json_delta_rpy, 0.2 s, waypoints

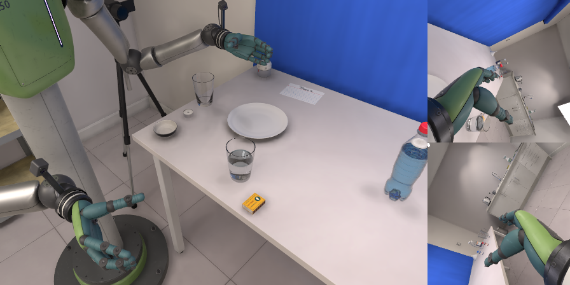R 551 -277 980, 92 37 13, 38 -92 -9, 96, tips 15 -12 123, 21 106 124, 4 106 125, -13 107 122, -28 104 102. L 562 327 1058, 42 -89 17, -90 -39 19, 96, tips 15 12 123, 21 -106 124, 4 -106 125, -13 -107 122, -28 -104 102. Camera 839 -518 1448, -34 69 -64, 91 40 -5

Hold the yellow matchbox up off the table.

{"right": {"middle": {"middle_x": 0.0, "middle_y": -2.0, "middle_z": 0.0}}}
